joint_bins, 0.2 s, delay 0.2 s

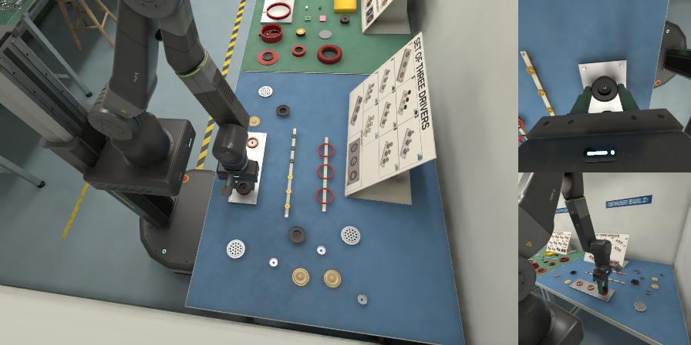R joints 3 43 119 0 18 87, 377 -80 41, 0 0 -100, -100 0 0, 49. Torso joints 493. Base. Camera 551 -449 840, -14 46 -88, 99 13 -9

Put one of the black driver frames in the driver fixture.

128 129 128 128 127 128 96 128 128 128 128
